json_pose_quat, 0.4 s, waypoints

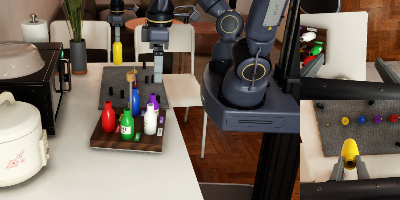R 549 -419 946, 0 0 -100, -13 99 0, 23. L 349 382 1110, 0 0 -100, 0 100 0, 110. Base. Camera 349 1308 1474, 2 -90 -44, -100 -3 2
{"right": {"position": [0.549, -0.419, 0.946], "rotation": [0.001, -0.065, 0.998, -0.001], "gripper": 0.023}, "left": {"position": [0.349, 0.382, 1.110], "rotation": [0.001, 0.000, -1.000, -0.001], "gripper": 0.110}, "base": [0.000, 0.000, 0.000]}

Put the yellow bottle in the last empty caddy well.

{"right": {"position": [0.537, -0.264, 0.958], "rotation": [0.000, -0.090, 0.996, 0.002], "gripper": 0.017}, "left": {"rotation": [0.001, 0.000, -1.000, 0.000]}}
